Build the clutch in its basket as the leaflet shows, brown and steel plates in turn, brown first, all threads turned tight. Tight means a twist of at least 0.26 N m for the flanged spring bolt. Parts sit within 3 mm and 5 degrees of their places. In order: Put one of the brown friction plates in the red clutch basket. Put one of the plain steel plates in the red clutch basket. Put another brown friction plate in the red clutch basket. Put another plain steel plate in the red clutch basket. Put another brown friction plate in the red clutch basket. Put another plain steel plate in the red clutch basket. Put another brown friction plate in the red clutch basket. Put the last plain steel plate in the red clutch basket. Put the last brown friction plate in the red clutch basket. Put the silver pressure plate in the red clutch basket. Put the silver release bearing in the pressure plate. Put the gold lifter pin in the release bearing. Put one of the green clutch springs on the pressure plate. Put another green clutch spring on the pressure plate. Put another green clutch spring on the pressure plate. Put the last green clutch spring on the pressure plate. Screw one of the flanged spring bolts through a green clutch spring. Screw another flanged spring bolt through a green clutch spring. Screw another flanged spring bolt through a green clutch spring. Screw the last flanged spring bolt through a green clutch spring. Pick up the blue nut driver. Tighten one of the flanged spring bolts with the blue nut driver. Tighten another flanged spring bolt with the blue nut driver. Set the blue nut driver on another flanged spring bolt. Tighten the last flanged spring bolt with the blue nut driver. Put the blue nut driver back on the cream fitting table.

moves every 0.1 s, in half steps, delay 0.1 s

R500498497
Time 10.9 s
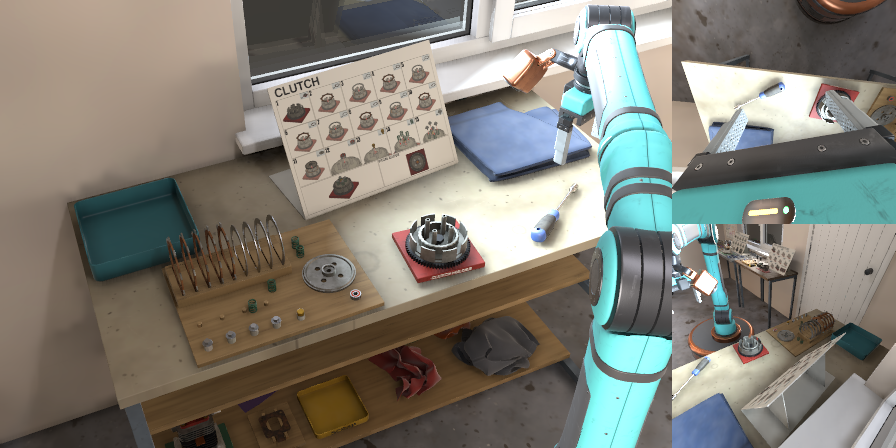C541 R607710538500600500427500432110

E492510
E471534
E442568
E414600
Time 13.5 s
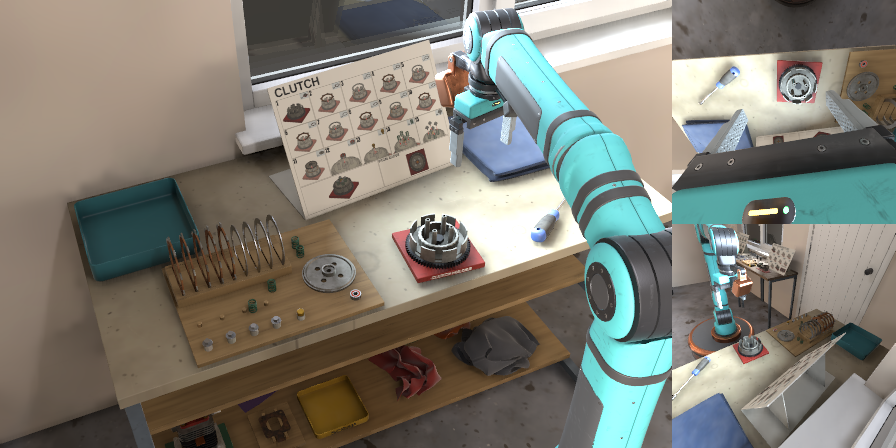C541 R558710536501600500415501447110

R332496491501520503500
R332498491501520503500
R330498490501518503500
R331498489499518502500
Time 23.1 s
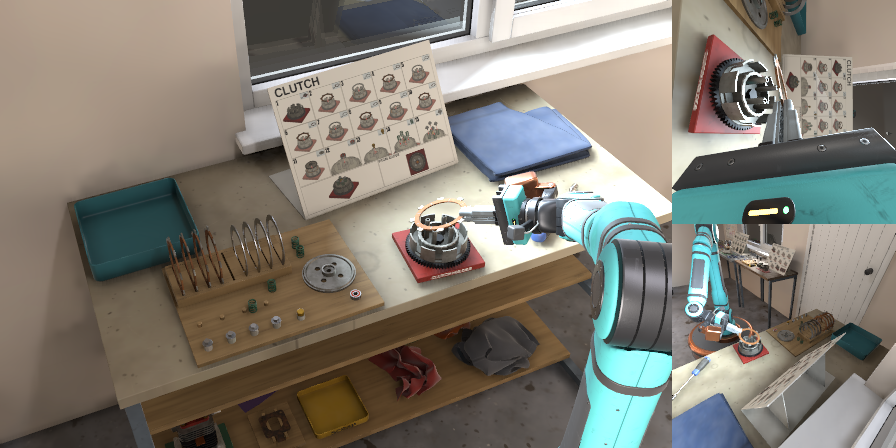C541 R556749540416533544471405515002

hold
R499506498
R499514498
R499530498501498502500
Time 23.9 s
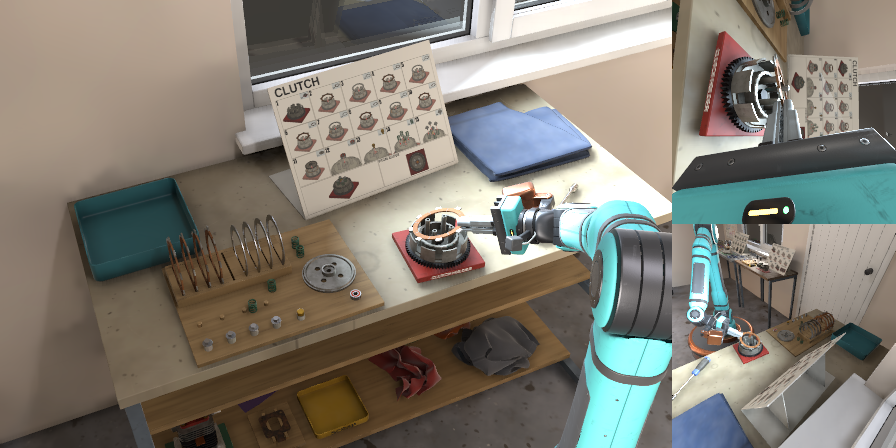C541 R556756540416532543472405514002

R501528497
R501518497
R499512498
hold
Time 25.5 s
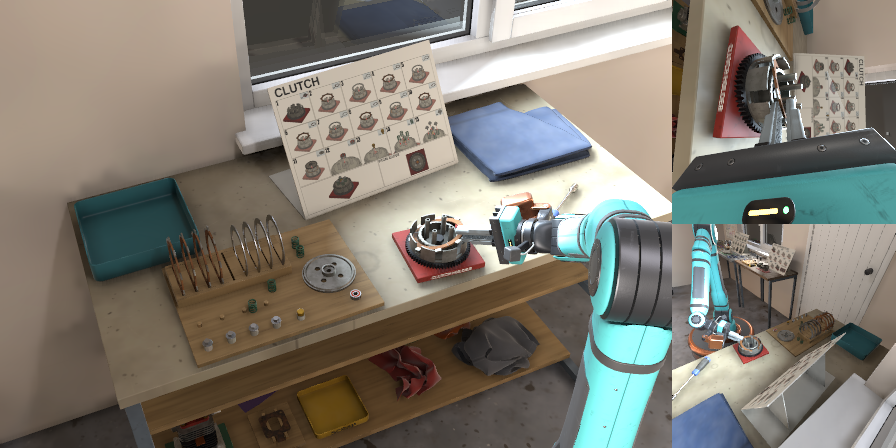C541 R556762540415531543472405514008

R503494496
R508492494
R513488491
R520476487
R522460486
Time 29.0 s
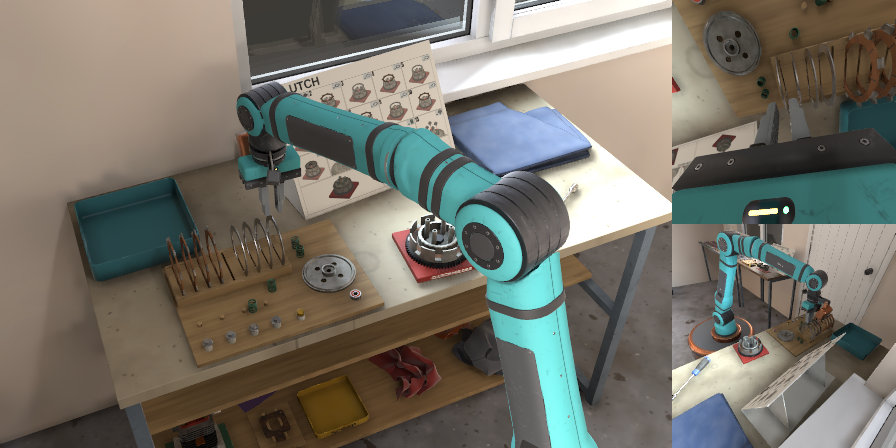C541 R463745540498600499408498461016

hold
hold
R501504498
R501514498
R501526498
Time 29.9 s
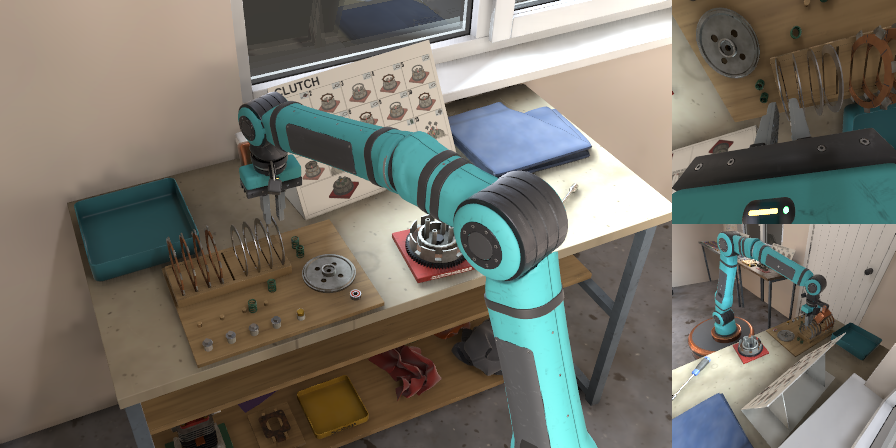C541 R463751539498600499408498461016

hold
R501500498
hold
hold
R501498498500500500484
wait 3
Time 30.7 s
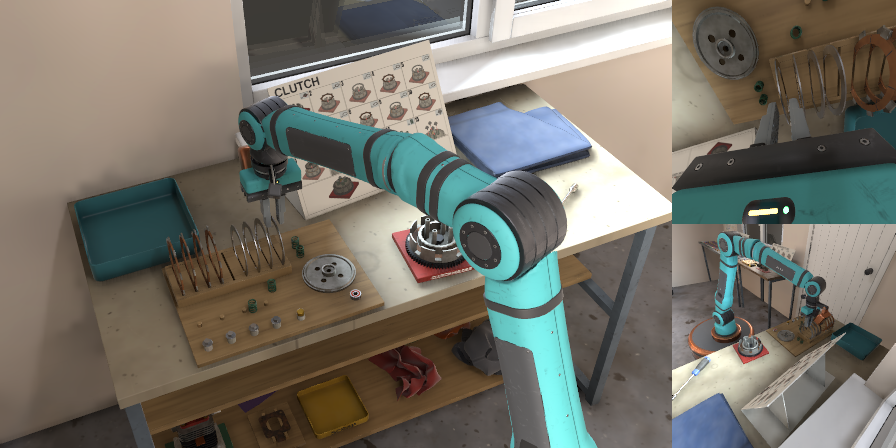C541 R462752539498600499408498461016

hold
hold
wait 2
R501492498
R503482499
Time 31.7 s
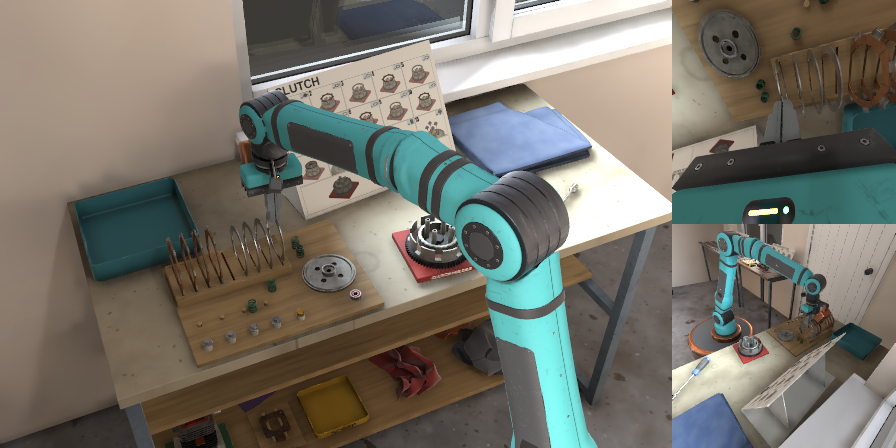C541 R464746539496600499408496461000

R610460502501524539500
R636478503502530550500
R651492504504534556500
R660502503503536559500
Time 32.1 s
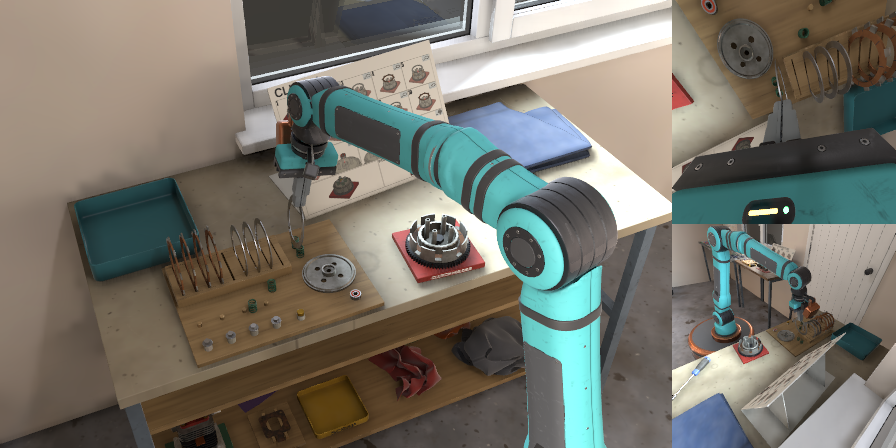C541 R479740540478597501406479472000

R661506500503538561500
R662508499503538562500
R660510497504538561500
R659512498503538561500
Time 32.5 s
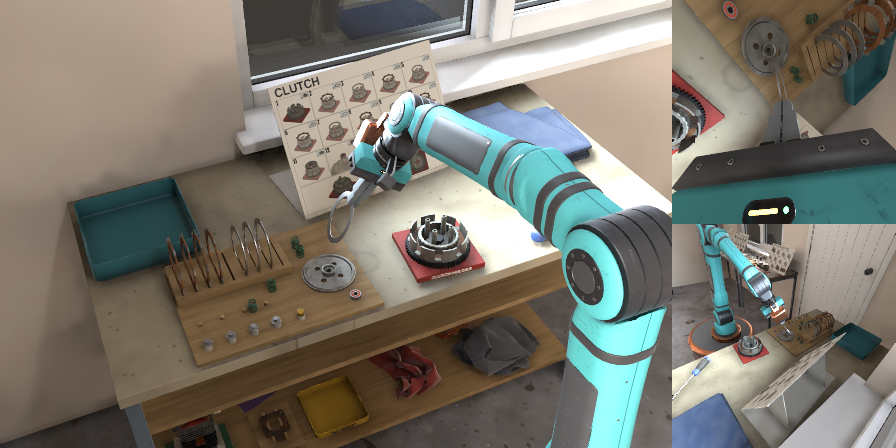C541 R509741540442581512418443493000

R657514497504538560500
R656516497503538562500
R652518497504538562500
R642522497503536558500
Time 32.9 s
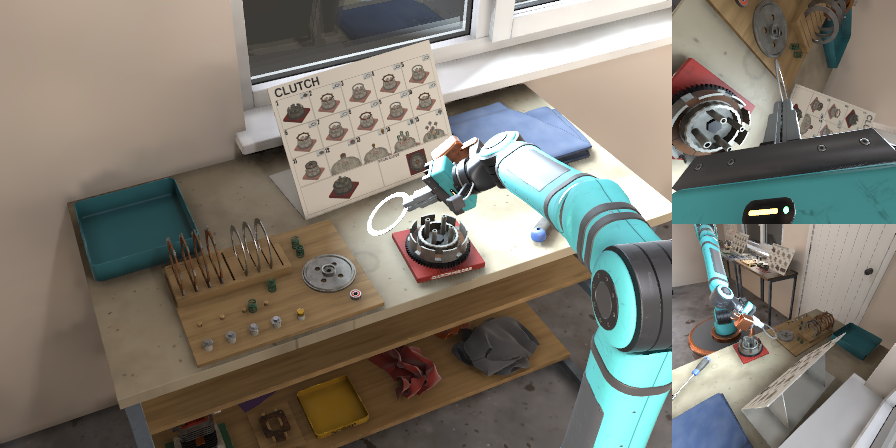C541 R532743540424559526440420505000

R621524497502532550500
R585524496501522537500
R549522496501514523500
R521514498
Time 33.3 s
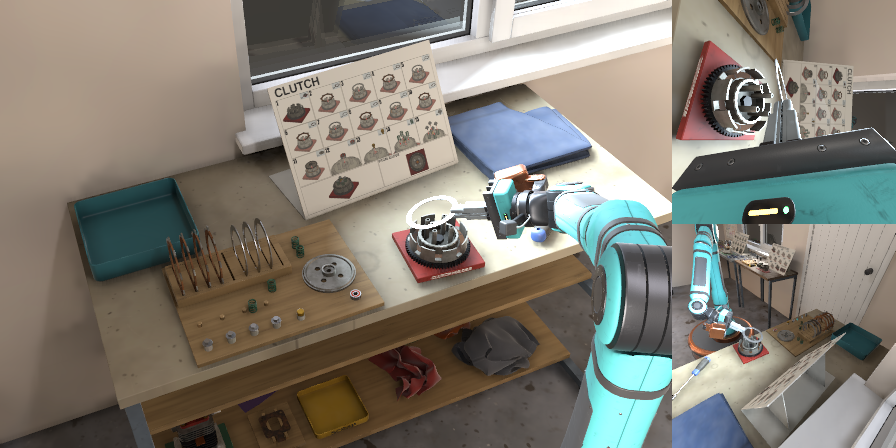C541 R555748540416532543471405513000

hold
hold
hold
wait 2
R498496496
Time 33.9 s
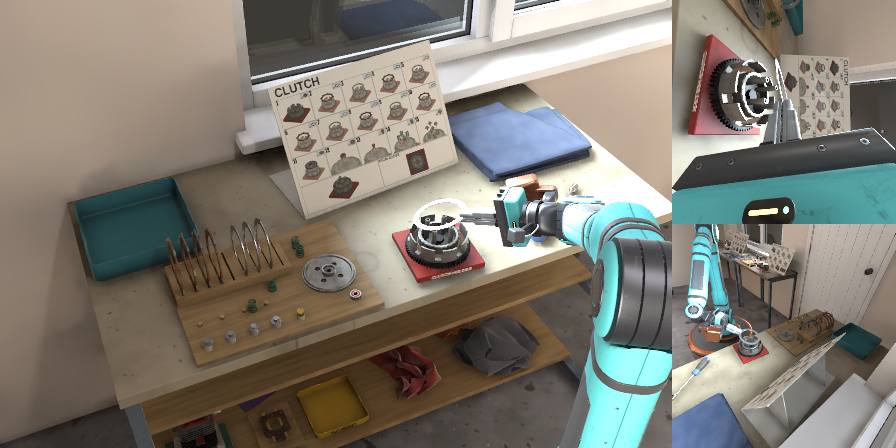C541 R556750540416530545473405514000

R497496495
hold
hold
hold
R501506497
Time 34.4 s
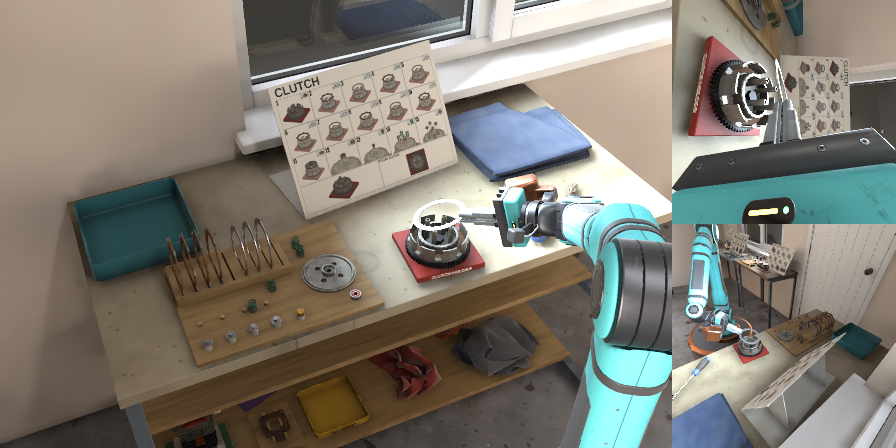C541 R556750540416530545473405514000

R501516497
R501530497
R501538497
R501538497
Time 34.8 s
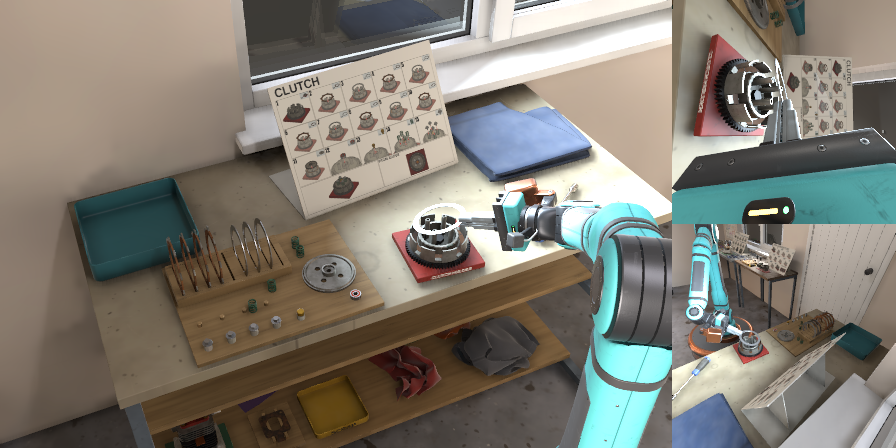C541 R556753540416530545473405514000

R499534498
R499528498
R499524498
R499520498
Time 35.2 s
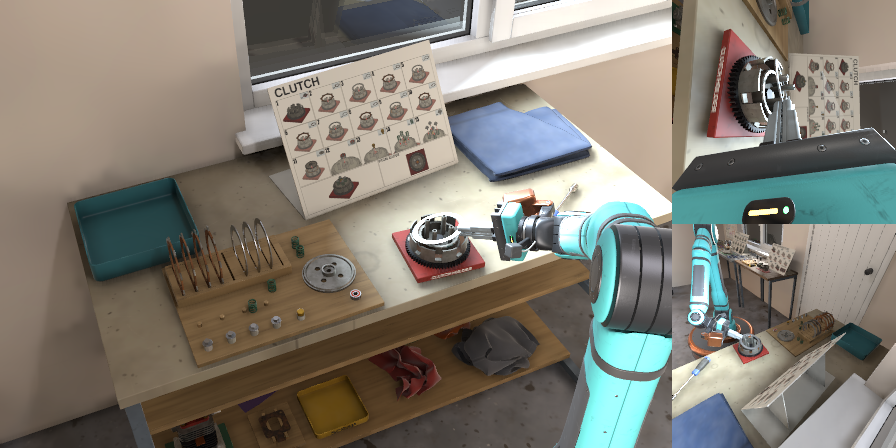C541 R556760540416530545473405514000

R499516498
R499510498
hold
hold
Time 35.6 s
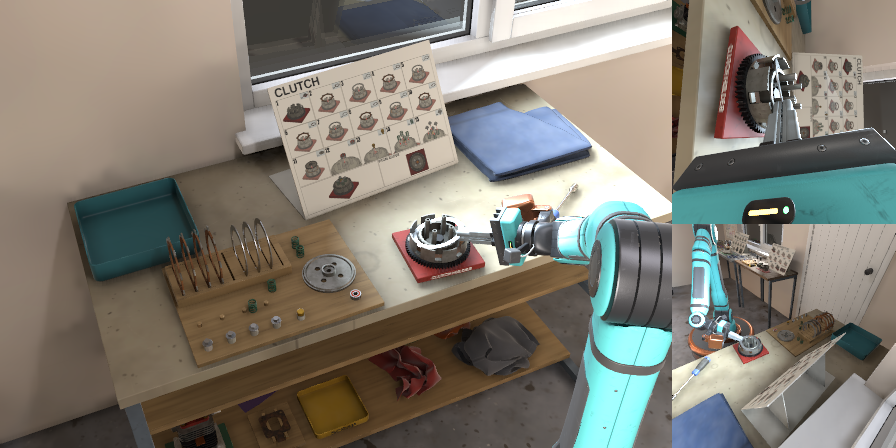C541 R556762540416530545474405514000

hold
R501498497500500500510
R499496498500500500509
hold
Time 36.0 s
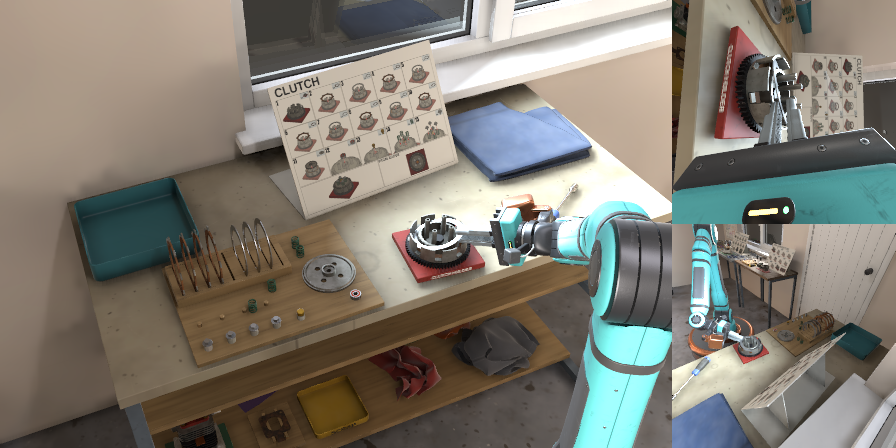C541 R556762540416530545474405514009

R501498497
R503496496
R508494494
R515488490
R520476487
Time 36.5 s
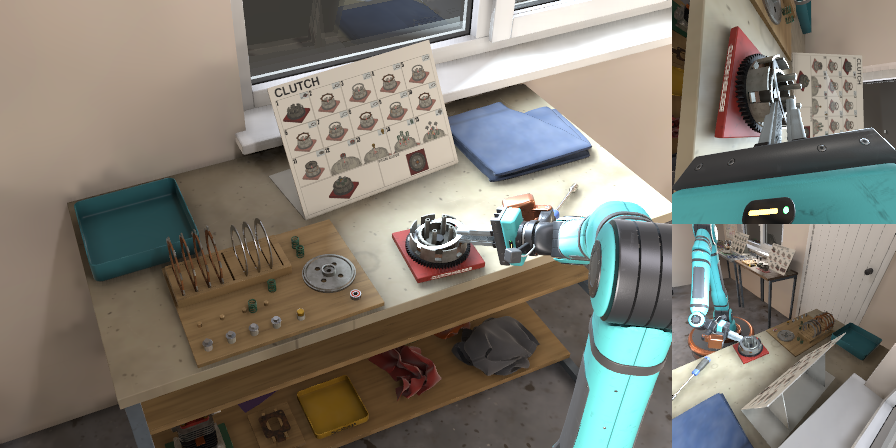C541 R557762539416530545474405514009

R522460486
R515436485500498500500
R502416487501496497507
R469416489501492488500
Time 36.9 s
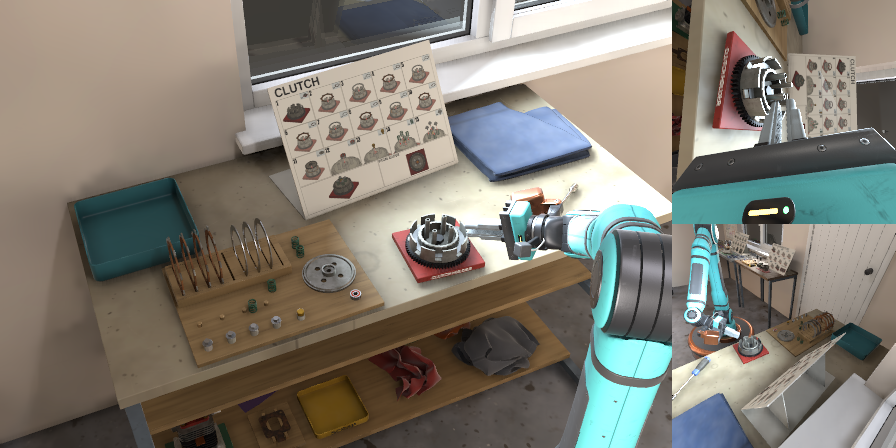C541 R560755537415530544474405514009

R434428489500488478500
R390452487498482468500
R360470484499476460500
R343484484498472456500
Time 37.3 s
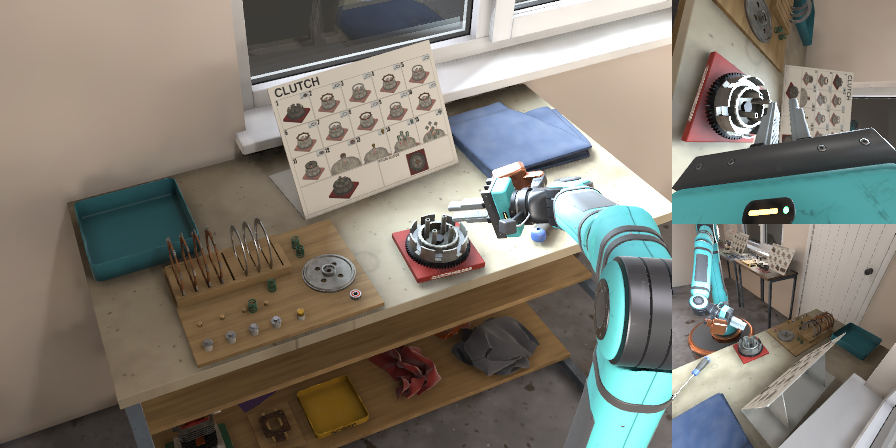C541 R548744536417541538460409512016

R336486483498472453500
R336488482499472453500
R334488483500472454500
R336488485500472454500
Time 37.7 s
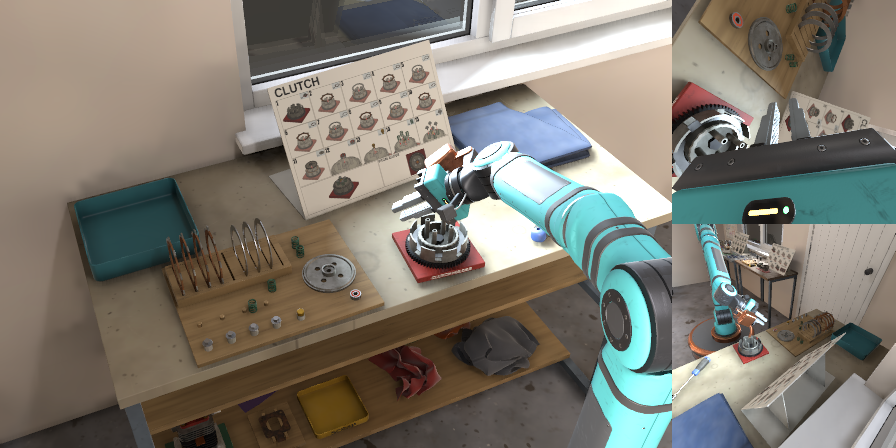C541 R521742534426563524436423504016

R335490485498472454500
R336490485498472454500
R336490485498472454500
R339490485499472454500
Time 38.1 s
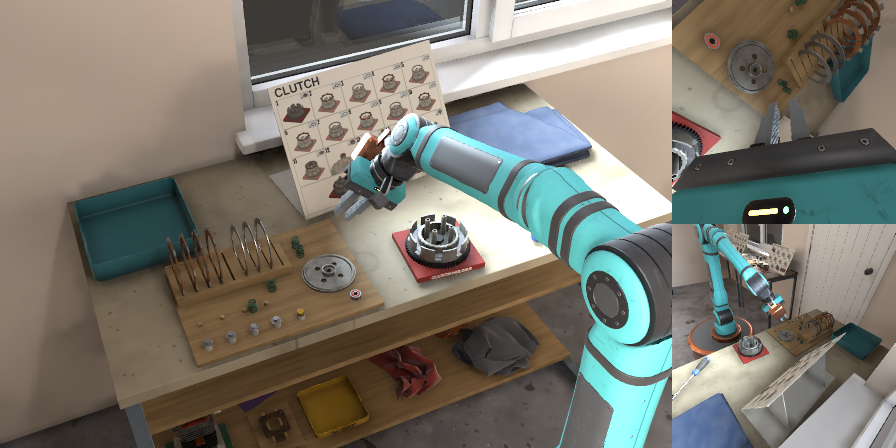C541 R493741531443581513418444493016

R339490484499472456500
R339490484498472455500
R340490484498472455500
R340490485497472454500
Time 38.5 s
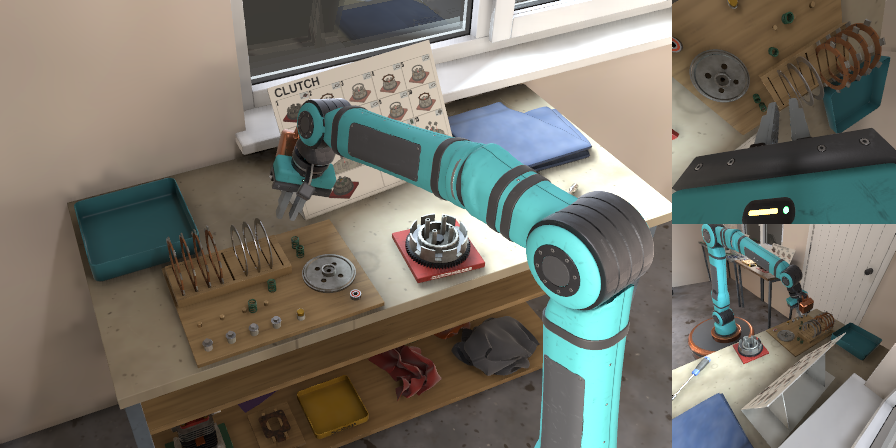C541 R466739529466594504408467479016

R345492485498472456500
R361500485498476462500
R384512488498480468500
R422520491499486478500
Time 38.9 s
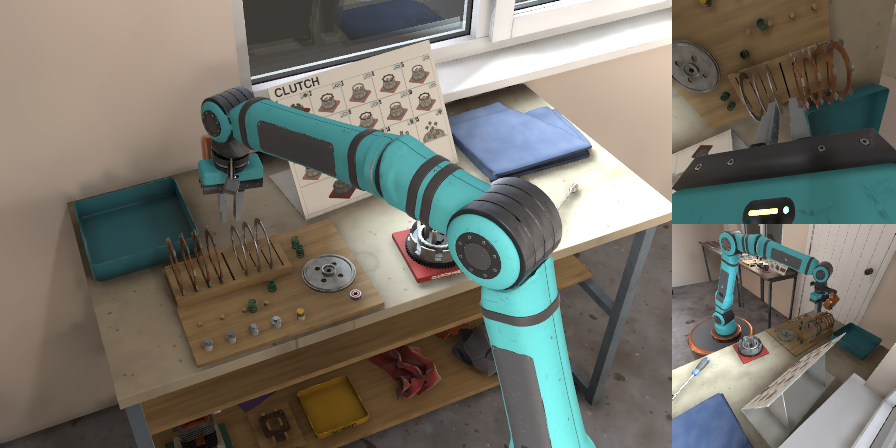C541 R441739527490600500407491465016

R455524495499492487500
R484516498
hold
hold
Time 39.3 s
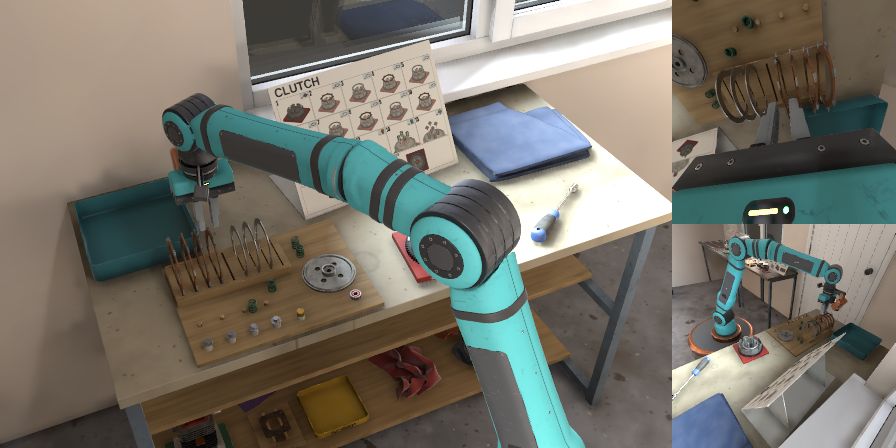C541 R432743526498600499408498460016

hold
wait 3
R504498502
hold
hold
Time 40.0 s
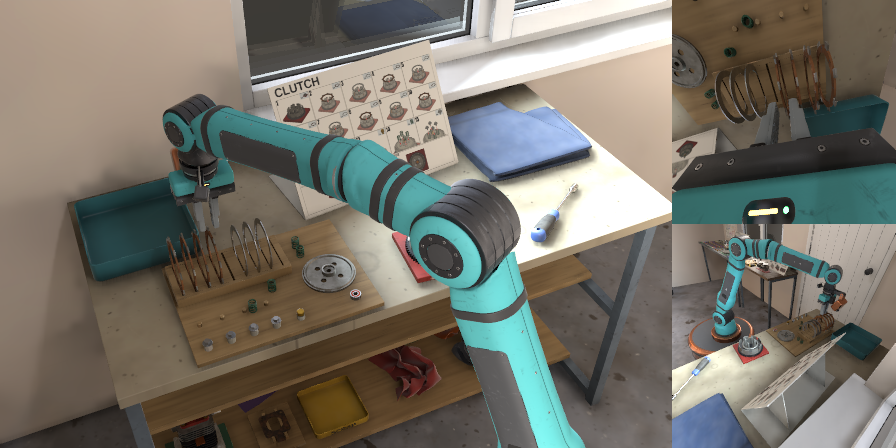C541 R432743526498600499408498460016

hold
R503496499
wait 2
R503504499
R503514499
R503526499
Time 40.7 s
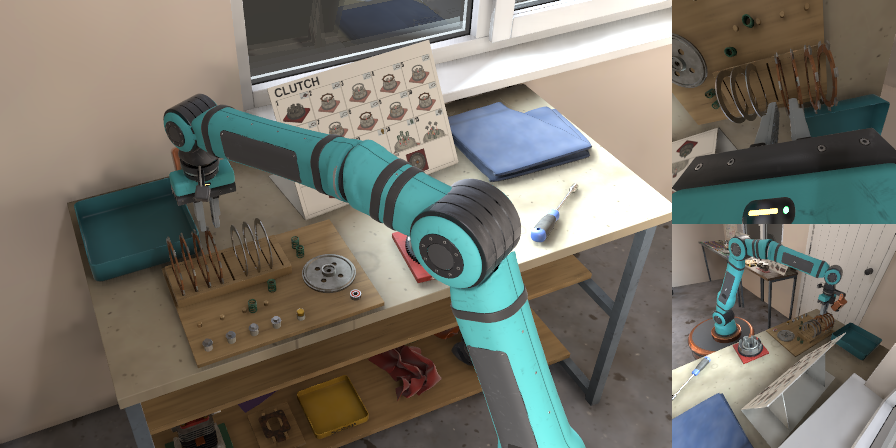C541 R433743526498600499408498461016

R501534498
R501532498
R501526498
hold
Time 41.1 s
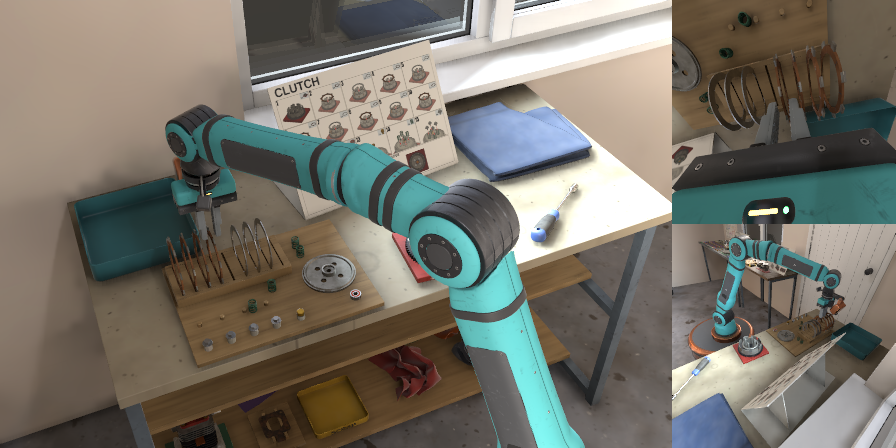C541 R433749526498600499408498461016

R502504501
hold
hold
R503498499499500502484
hold
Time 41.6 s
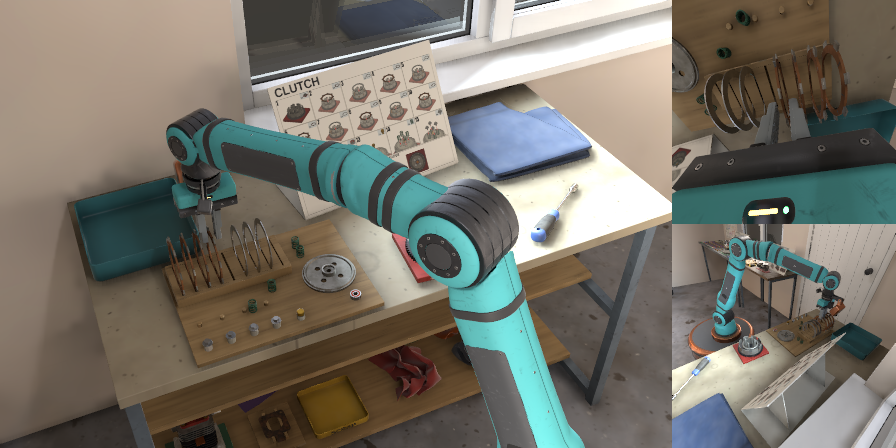C541 R433750527498600499408498461016

hold
hold
R501490498
R503482499
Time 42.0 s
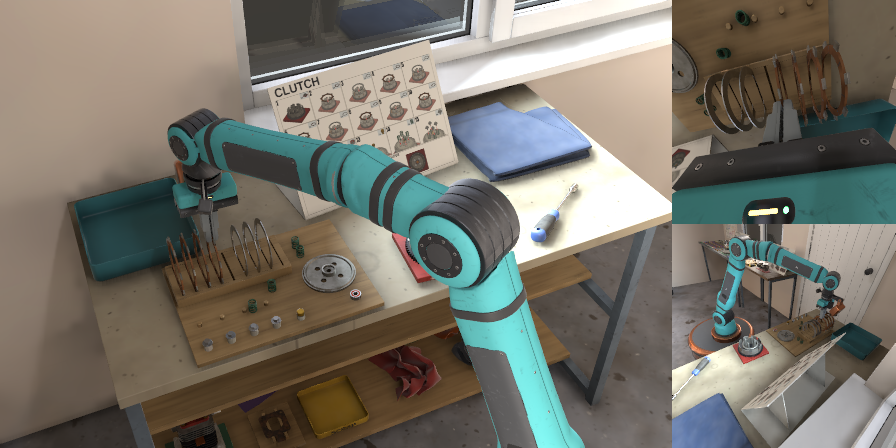C541 R433750526497600499408497460002

R503458499
R504428500
R504392502
R508362501
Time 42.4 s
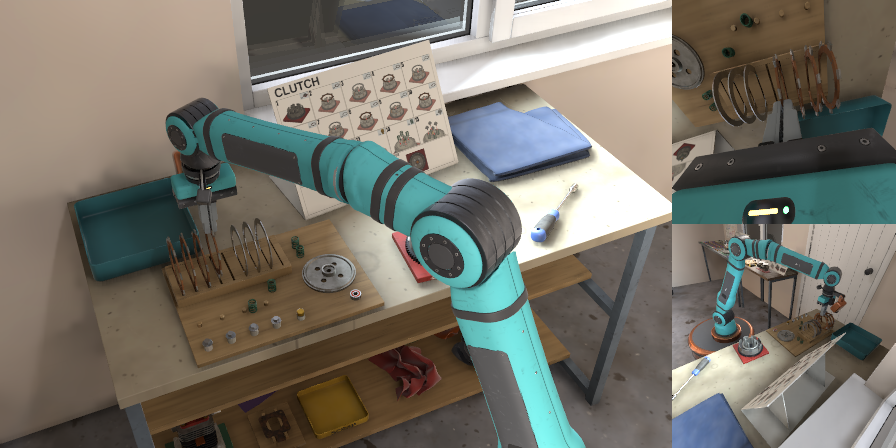C541 R433743526498600499408497461002

R523360503500502504500
R548378505502508512500
R583418509501514522500
R620458513501520533500
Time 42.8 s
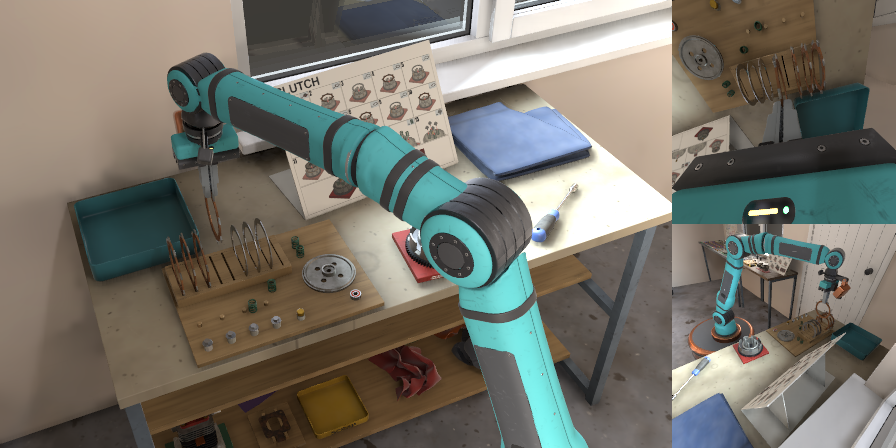C541 R439720527492600500407492464002

R648492517501524541500
R661510519502526547500
R665518517503528549500
R663522518503530549500
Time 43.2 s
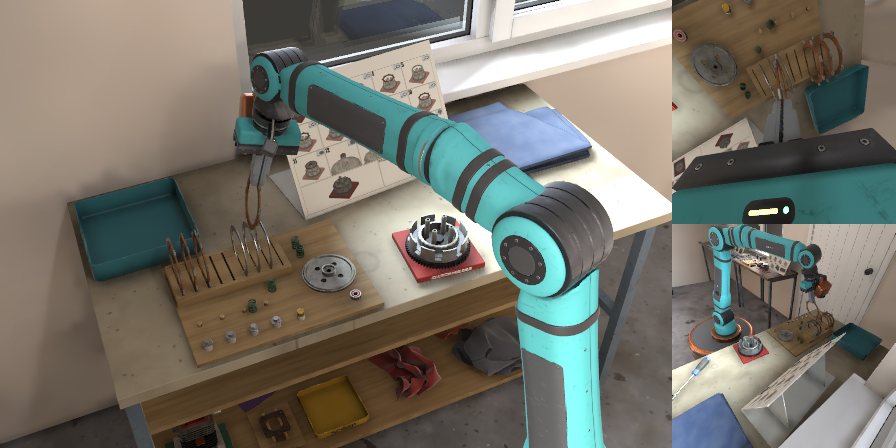C541 R464720531467594503408468477002

R665524517503530546500
R664526516503530546500
R666528516504528547500
R666528514503530549500
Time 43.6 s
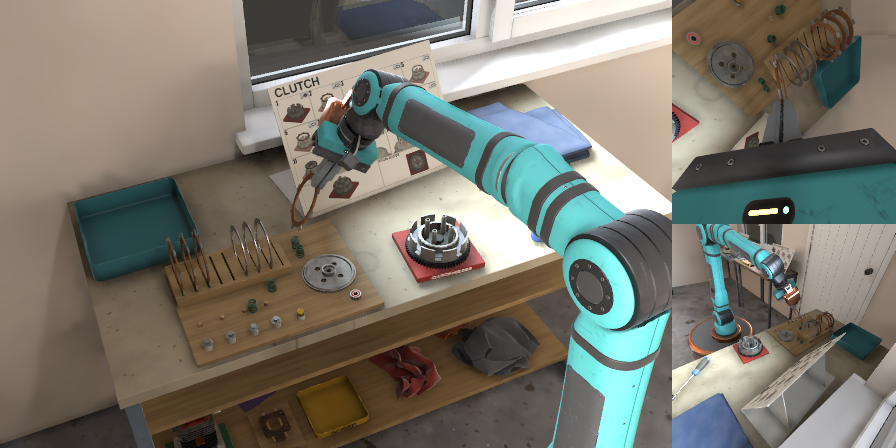C541 R488724533446583510416446490002

R665530515503530549500
R665532513503530548500
R666534513503530548500
R666534514503530550500
